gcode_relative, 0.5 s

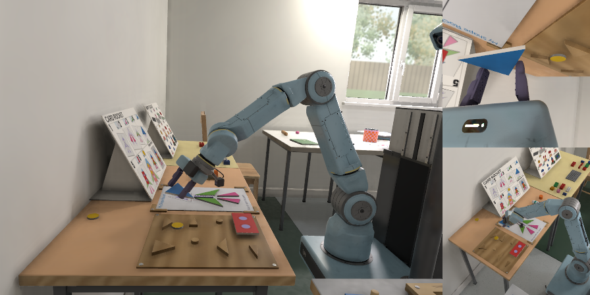R 622 87 58, 56 9 -82, -60 73 -33, 49. Base. Camera 571 870 349, -7 -98 -19, -100 6 6

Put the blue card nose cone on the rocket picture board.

G91 G1 X7.8 Y-81.7 Z-15.9 A7.7 B15.7 C-33.8 S42.9
